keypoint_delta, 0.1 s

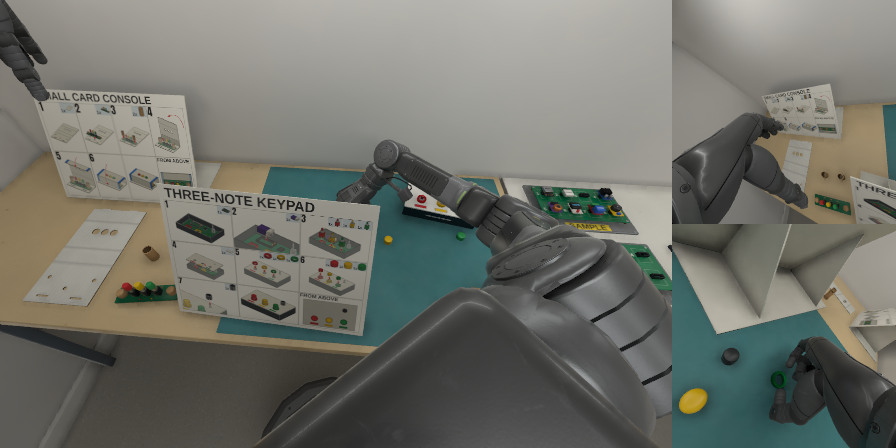R 47 632 483, 1 100 0, -92 1 -38, 22, tips 16 21 106, 17 72 108, 6 44 74, -10 40 66, -22 40 59. L -399 176 387, 0 100 0, 57 0 -82, 96, tips 15 12 123, 21 -106 124, 4 -106 125, -13 -107 122, -28 -104 102. Base. Head -35 52. Camera 642, 0 80 61, 100 0 0

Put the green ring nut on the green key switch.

R500512499496500499504500502t500500500i500500500m500500500r500500500l500500500 L500500500 B500500500
